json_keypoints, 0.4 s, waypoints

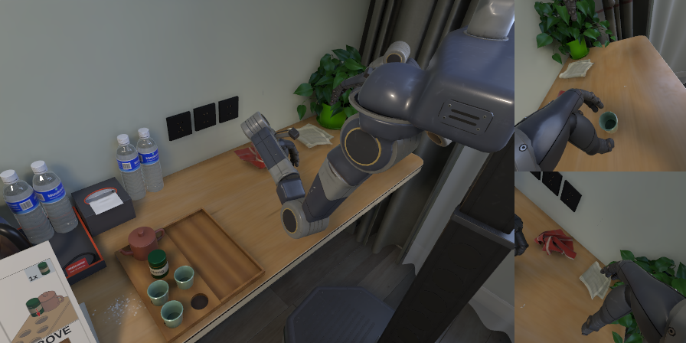R 394 -295 983, 0 0 -100, 100 0 0, 96, tips 15 -12 123, 21 106 124, 4 106 125, -13 107 122, -28 104 102. L 416 -26 833, -32 -8 -94, -28 96 1, 62, tips 15 -8 124, 24 -85 125, 6 -85 125, -10 -40 66, -21 -39 60. Base. Camera -76 690 1472, 53 -59 -61, -72 -69 4
{"right": {"points": [394.4, -295.2, 1103.1, 336.1, -295.0, 983.3, 452.1, -295.0, 982.9], "thumb": [15.0, -12.0, 123.1], "index": [21.1, 105.6, 124.2], "middle": [3.9, 106.3, 125.3], "ring": [-12.5, 106.7, 121.6], "little": [-28.2, 104.3, 102.2]}, "left": {"points": [453.7, -15.6, 946.3, 404.1, 13.9, 833.3, 427.2, -65.0, 832.5], "thumb": [15.0, -8.0, 124.3], "index": [23.6, -85.1, 125.4], "middle": [6.4, -85.2, 125.4], "ring": [-9.6, -39.8, 66.0], "little": [-21.2, -38.8, 59.6]}, "base": [0.0, 0.0, 0.000]}

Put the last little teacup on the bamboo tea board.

{"right": {"points": [394.2, -295.2, 1103.2, 335.9, -295.0, 983.4, 451.9, -295.0, 983.0]}, "left": {"points": [458.2, -28.6, 942.4, 407.3, 0.5, 829.9, 429.1, -79.0, 829.7], "thumb": [15.1, -8.1, 124.3], "index": [23.6, -85.3, 125.3], "middle": [6.3, -85.4, 125.4], "ring": [-9.6, -39.8, 66.2], "little": [-21.0, -38.8, 59.6]}, "base": [0.0, 0.1, 0.000]}
